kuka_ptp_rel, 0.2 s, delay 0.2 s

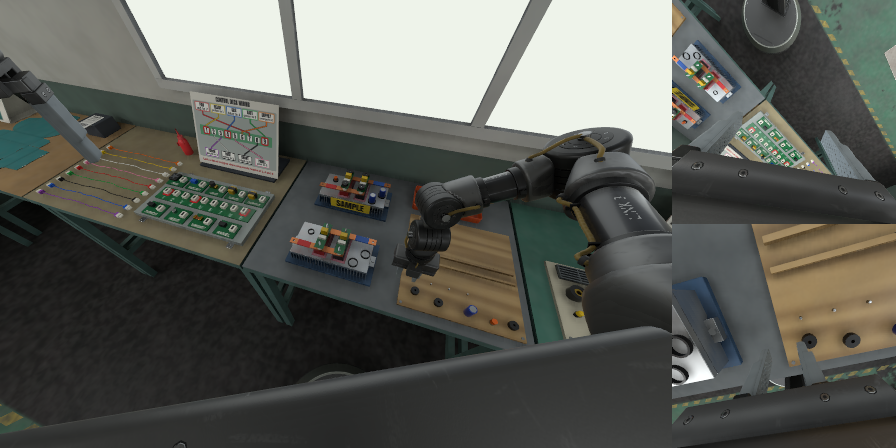R joints 84 38 -118 120 -64 -20 15, 392 -261 895, 0 0 -100, -44 -90 0, 36. L joints 161 37 -131 115 -79 51 165, 400 320 1362, 0 0 -100, -22 98 0, 110. Torso joints 844. Base. Camera 125 -11 1533, 61 -8 -79, -14 -99 0

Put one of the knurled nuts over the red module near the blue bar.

R: PTP_REL {A1 -1.45, A2 1.22, A3 -0.37, A4 -0.65, A5 1.30, A6 -1.18, A7 -2.21}
L: PTP_REL {A1 -0.01, A2 -0.05, A3 0.05, A4 0.01, A5 0.02, A6 0.02, A7 0.07}
